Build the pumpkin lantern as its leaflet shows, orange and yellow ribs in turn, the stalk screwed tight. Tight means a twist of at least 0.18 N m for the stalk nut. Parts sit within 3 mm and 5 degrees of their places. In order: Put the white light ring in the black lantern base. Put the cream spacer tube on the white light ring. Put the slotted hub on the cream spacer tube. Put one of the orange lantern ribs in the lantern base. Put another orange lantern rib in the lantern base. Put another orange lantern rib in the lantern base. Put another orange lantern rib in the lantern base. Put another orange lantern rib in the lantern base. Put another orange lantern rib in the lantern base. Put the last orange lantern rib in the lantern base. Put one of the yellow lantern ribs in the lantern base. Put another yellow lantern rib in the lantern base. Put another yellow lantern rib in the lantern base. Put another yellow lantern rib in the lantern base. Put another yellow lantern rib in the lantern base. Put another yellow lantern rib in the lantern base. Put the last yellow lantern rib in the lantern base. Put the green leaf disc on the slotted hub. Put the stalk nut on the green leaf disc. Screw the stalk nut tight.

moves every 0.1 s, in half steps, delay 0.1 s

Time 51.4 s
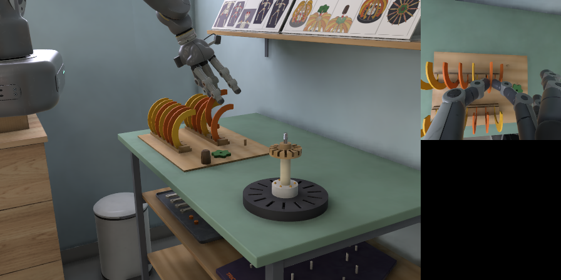C516 R500560586539592508542490410000t500487676i530607670m500510678r470607670e415444519

R483396451499484498500
R477402433499480498500i500497501r500494503
R479412417499478498500r500494502
R481426403500478500500i500499500
R484438394498476501500i500497501
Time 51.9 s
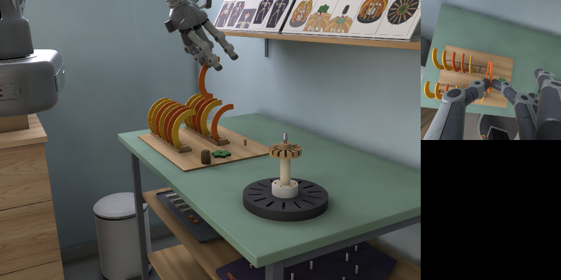C516 R495533571538591515557490418000t500487676i530599675m500510678r470597675e410418500

R487452387498474501500
R493464383499474498500
R501476380499472498500
R505484382500472500500
R511492390500474500500
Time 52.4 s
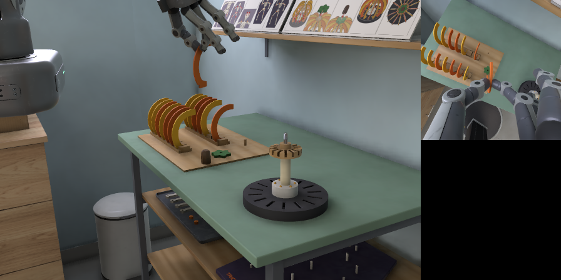C516 R492521540534591525575489435000t500487676i530596676m500510678r470594676e413398467

R514500395500476500500
R515504406498476501500
R517506417500478500500
R519508423500480500500
R520512425498482501500
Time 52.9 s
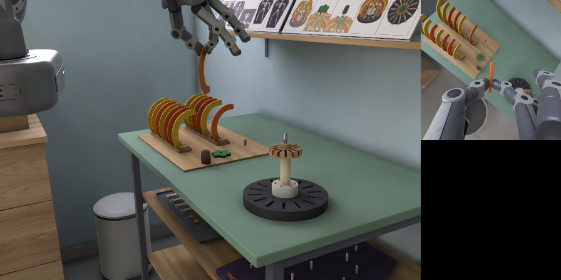C516 R495520513528590533588489454000t500487676i530596676m500510678r470594676e417394444

R521514429500482500500
R523516432500480500500
R527518430500480500500
R530522428500480500500
R533524425500480500500
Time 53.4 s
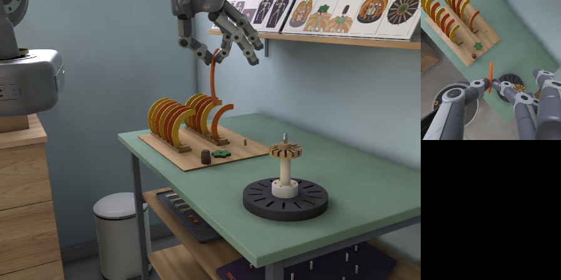C516 R501524493522590538595490471000t500487676i530596676m500510678r470594676e419394442

R540530421500478500500
R545536415500476500500
R554544410502476499500e593534542
R562548410502474499500
R567554414500474500500
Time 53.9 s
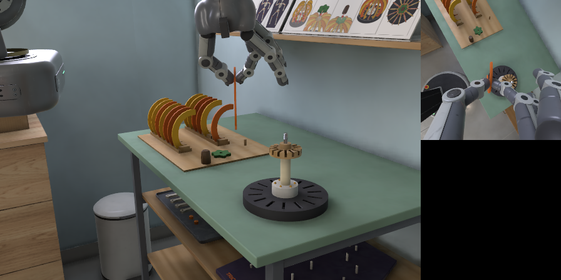C516 R512533471513589543599490491000t500487676i530596676m500510678r470594676e437399451

R573562419500478500500
R574566428502480499500
R575570440502482499500
R572570457500484497500
R563566475500488497500
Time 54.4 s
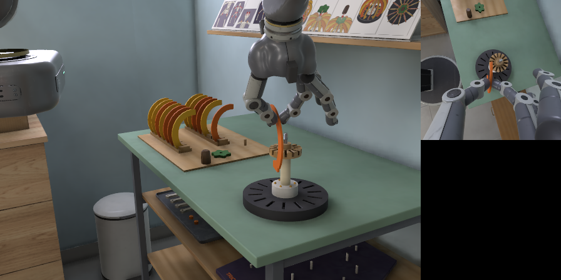C516 R532550450503589546599490513000t500487676i530596676m500510678r470594676e470417451

R545556498499494498500e553558502
R524544517499498498500e529538514
R507532527e513520515
R498520526
R495512518
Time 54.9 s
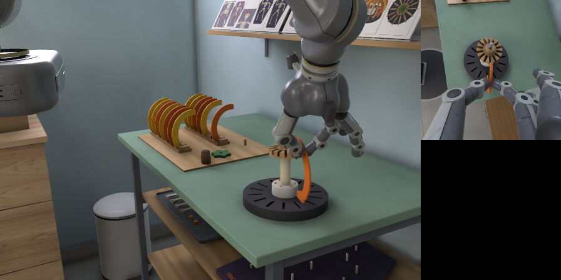C516 R542565450500588547598490520000t500487676i530596676m500510678r470594676e484432450

R498506511
hold
R498500501
hold
R500500500
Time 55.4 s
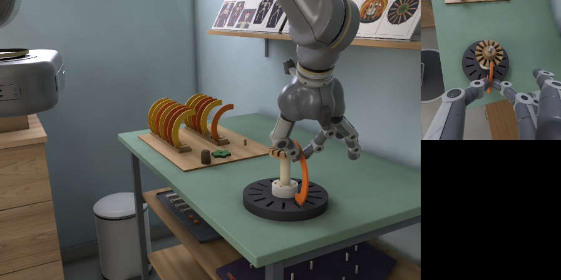C516 R542567452500589546598489519000t500487676i530596676m500510678r470594676e483432452

hold
hold
hold
R501502502500498503500
R502506503
R503508500500498503500
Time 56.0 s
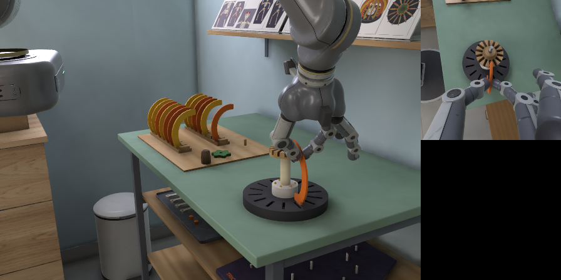C516 R542567453499589546597490520000t500487676i530596676m500510678r470594676e484432452

R500506497
R500506497497500500500
R500506500
R497508507494500499500
R497508510490500497500
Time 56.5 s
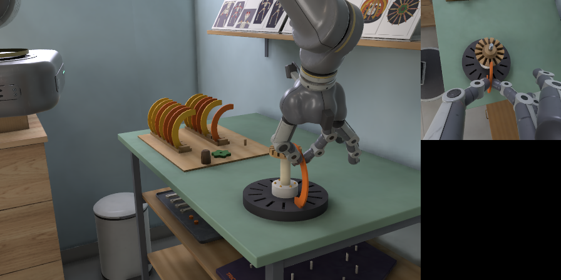C516 R542569452498589545597491521000t500487676i530596676m500510678r470594676e485434453

R495508511489500495500
R492506510492500496500
hold
R498502501499500498500
hold
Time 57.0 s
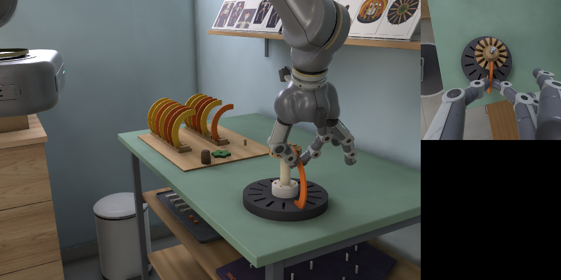C516 R541571455501592539597490521000t500487676i530596676m500510678r470594676e483433457

hold
Rt500505498i500499500m500493497
Rt500502499m500498499
R501500502500502500500t500499500i500501500m500501500
Rt500497500i500501500m500502500
R500502500t500496500m500503500
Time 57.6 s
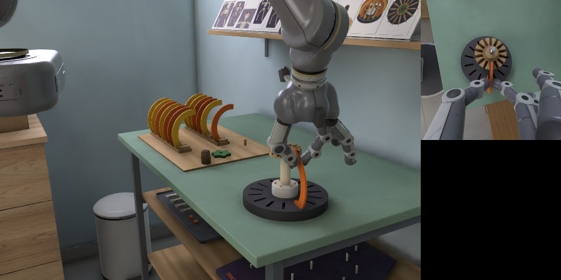C516 R541571455502592539597490521002t500486676i530596676m500511678r470594676e482432458

Rt500495500m500504500
Rt500497500i500509495m500504500r500510495
Ri500517490r500516492
R500496500t500499500i500520488r500521488
R499488496i500518488
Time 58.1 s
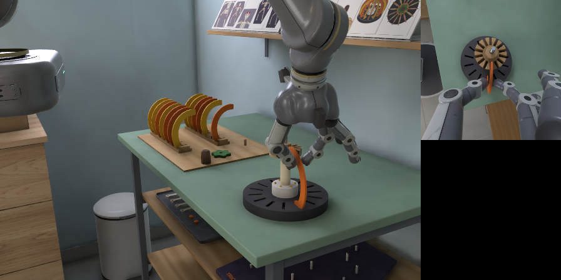C516 R541571455502592539597490521011t500482676i530608669m500516678r470606670e482433458

R500478493i500512491r500512491
R497472495i500507494r500509493
R492468503500502500500r500507494
R480462524500506500500i500502498
R468456545498510501500e449458531
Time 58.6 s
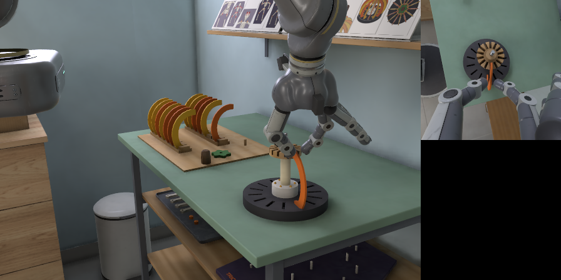C516 R540564455503592539598489519011t500481676i530624658m500516678r470623658e479428457

R455450571497516500500r500501499e428450543
R444450588497522500500e412444545
R440454596497526502500
R438460597497528502500
R440468596496528501500
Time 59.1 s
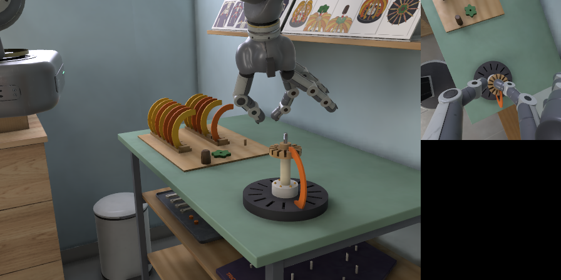C516 R526551476510593536599490500011t500481676i530624657m500516678r470624657e458414467

R440472596496528501500
R444476591497528502500
R448482583497528502500
R450486579497528502500
R452488578496526501500
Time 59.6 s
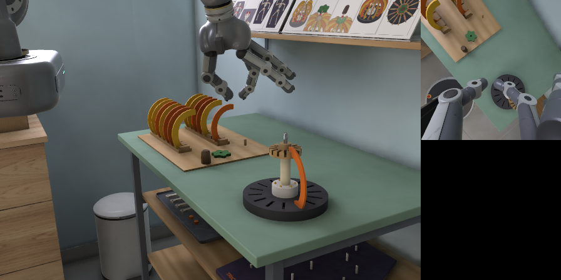C516 R511544501518594528596490473011t500481676i530624657m500516678r470624657e435406474

R454490577496526501500
R454492577498528501500
R454496577498528501500
R453498579497528502500
R447500588495530503500e408546572
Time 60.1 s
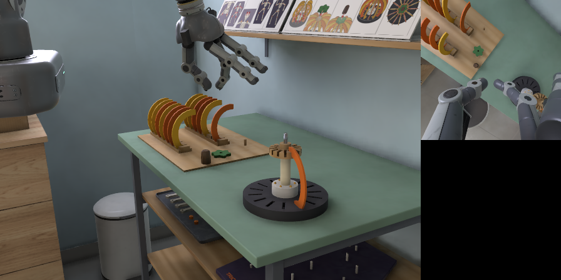C516 R498542522523595520585490449011t500481676i530624657m500516678r470624657e416408484

R443502596497532502500e401558574
R441506597496532501500e412562562
R441510597497532502500e421568558
R441516600497530502500
R437524605497530502500
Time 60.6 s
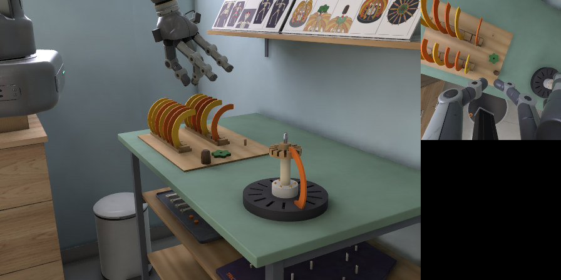C516 R483544548525596509566490426011t500481676i530624657m500516678r470624657e392423503

R439532604498528504500
R441538597500526503500
R450546586500522503500
R458550573500516503500
R477550550501510502500
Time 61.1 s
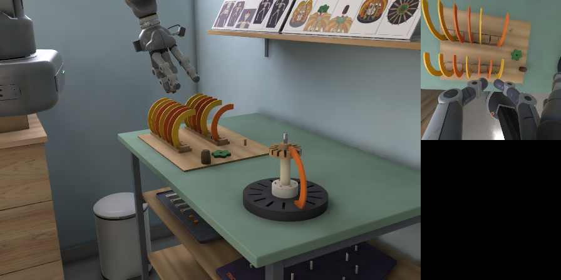C516 R467554575524597500546488412011t500481676i530624657m500516678r470624657e379447516

R492546527503506500500
R501536512
R504526502
R504514499
R503506498
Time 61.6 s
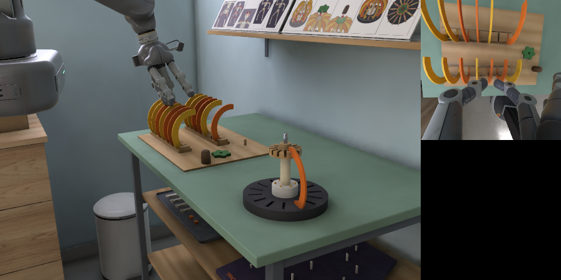C516 R465565580524597499543489410011t500481676i530624657m500516678r470624657e381458521

R502502499
hold
hold
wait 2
R504512499
R509524499498502501500
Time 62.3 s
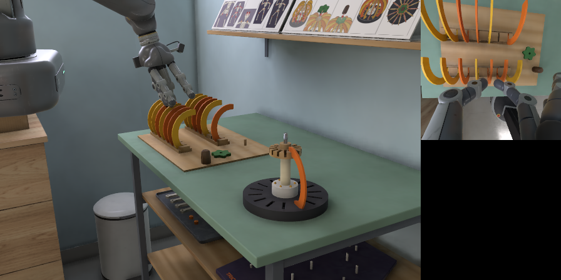C516 R465565580524597499543489410011t500481676i530624657m500516678r470624657e381458521

R509528499
R507524500e503522508
R504518499
R503510500
hold
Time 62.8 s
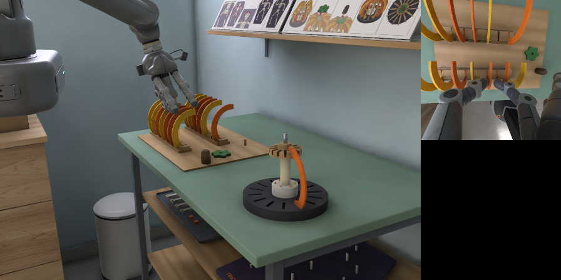C516 R467571580523597498542488410011t500481676i530624657m500516678r470624657e382463523

hold
hold
Rt500504500m500495500
hold
Rt500504500m500495500
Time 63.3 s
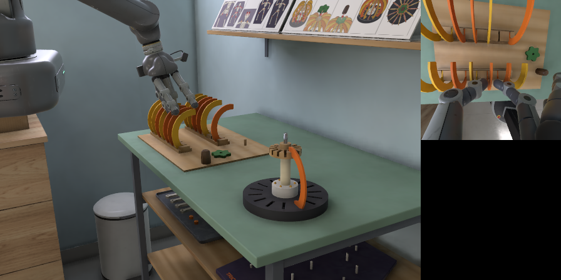C516 R467572580523597499542489410006t500484676i530624657m500513678r470624657e383463524

Rt500504500m500495500
Rt500504500m500495500
Rt500501500m500498499
Rt500502499i500498502m500494497r500498502
Rt500505497i500493506m500490495r500495504
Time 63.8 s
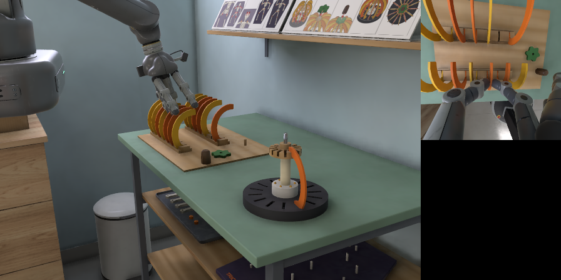C516 R467572580523597499542489410001t500486676i530624657m500510679r470624657e383463524

Rt500506497i500493506m500490495r500493506
Rt500507498i500492506m500490496r500492506
Rt500506498i500492506r500492506
Ri500492506r500492506
Ri500492505r500492505
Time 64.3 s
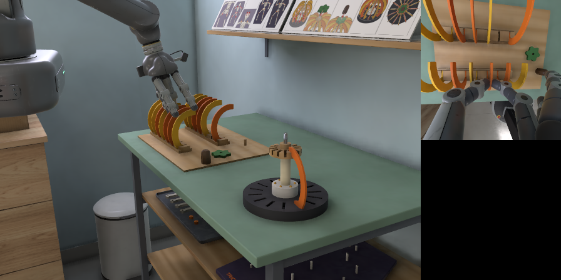C516 R467572580523597499542489410000t500487676i530612667m500510678r470613666e383463524

R500486500i500492505r500492505
R500470500i500492505r500492505
R500458497i500492505r500492505
R500448497r500492504
R504430499r500492504
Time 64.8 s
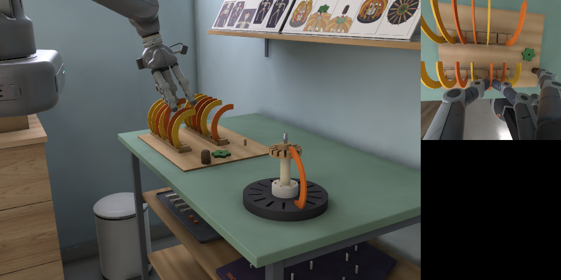C516 R468565580523597499542489410000t500487676i530601674m500509678r470602673e382460522

R512410499
R521396492497496500500
R538390485496488498500
R559400473496474498500
R578418458496462498500
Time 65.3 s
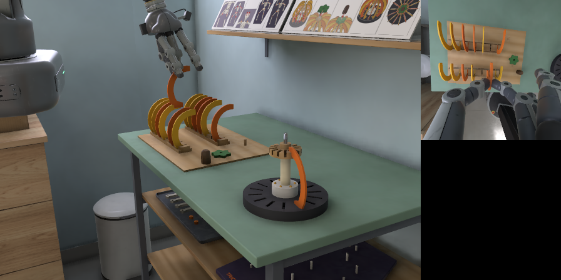C516 R474538578525597499548487413000t500487676i530599675m500509678r470595676e384446517

R590444440496452498500e552432466
R592464428496444498500
R590484422496440498500
R587496419499438498500
R582504418499436498500
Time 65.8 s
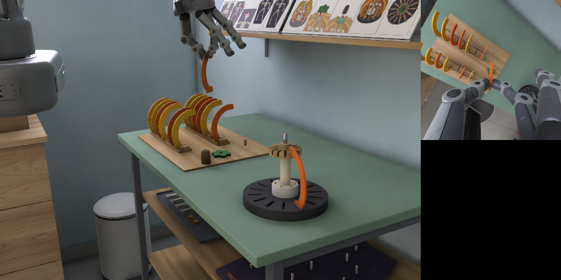C516 R501528558524597511587484454000t500487676i530599675m500509678r470595676e406422503

R576508420497436500500
R568512423498440501500
R562514428500444503500e587478454
R557516428500444503500e583490459
R557518428501444504500e585498460
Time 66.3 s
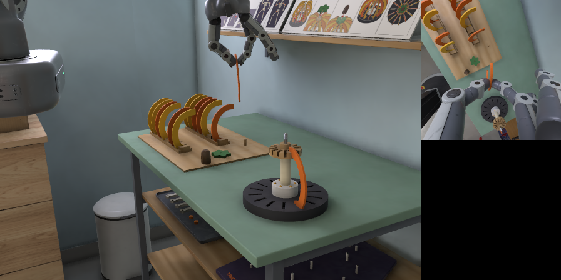C516 R517531539515597520599484504000t500487676i530599675m500509678r470595676e427414492

R558518425501446504500
R558520423501446504500
R556524419502444506500
R558526413502440506500
R561530406503440508500
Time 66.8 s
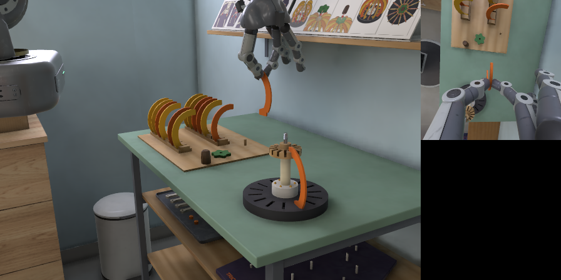C516 R532537518498597524583488554000t500487676i530599675m500509678r470595676e450416481

R561532399503444508500e592544460
R559536395505448507500e586550459
R556538395503454505500
R551538391503464505500
R543538391504482502500
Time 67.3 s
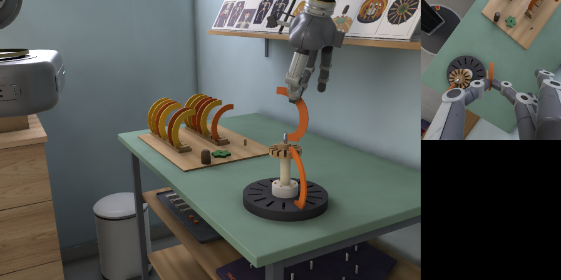C516 R548546490481596522548490587000t500487676i530599675m500509678r470595676e474429469

R536542394503496500500
R523544408
R511546429e528526473
R502548454500500500500e521526488
R497548478
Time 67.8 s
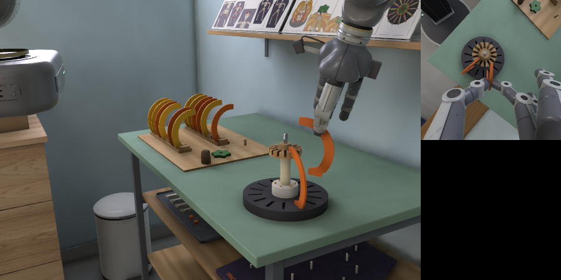C516 R555558465478595523544489589000t500487676i530599675m500509678r470595676e487438456

R497540492
R499526498
R500514500
R500506500
hold
